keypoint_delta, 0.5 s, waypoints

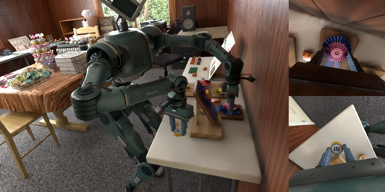R 76 468 583, 0 100 0, -75 0 66, 38. L 371 511 796, 0 100 -1, -30 0 -95, 69. Base. Camera 560, -6 45 89, 99 13 0

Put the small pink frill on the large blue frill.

R500500499472500526529500476 L500511500501500504499500496 B500500500
